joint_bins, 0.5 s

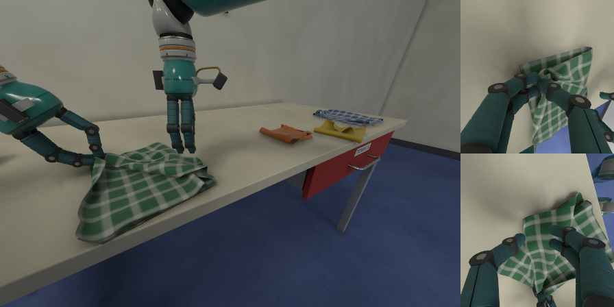R joints 114 21 -82 71 -84 83 70, 497 89 858, -4 0 -100, -100 -6 4, 35, tips 0 -26 146, 12 25 147, -12 25 146. L joints 80 96 -75 116 -78 41 -26, 477 289 833, 25 -40 -88, 45 -76 48, 0, tips 0 11 146, 12 -5 147, -12 -3 147. Torso joints 415. Base. Head 0 26. Camera 192 0 977, 90 0 -44, 0 -100 0

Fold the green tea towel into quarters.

124 136 132 135 134 126 150 70 128 128 128 128 128 128 128 128 128 128 128 128 128 128 128 128 0 128 128 128 128 128 128 128 128 128 128 128 128 128 128 128
